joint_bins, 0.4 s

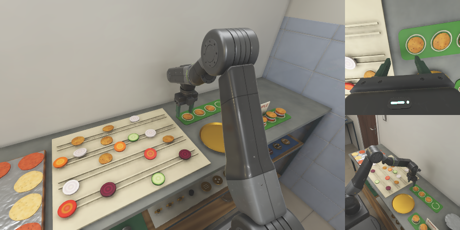R joints 9 46 67 0 64 -9, 644 -156 71, 5 0 -100, 0 -100 0, 67. Torso joints 411. Base. Camera 46 276 601, 69 -41 -60, -49 -87 3

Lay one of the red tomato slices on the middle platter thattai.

101 100 177 126 97 156 156 128 128 128 128
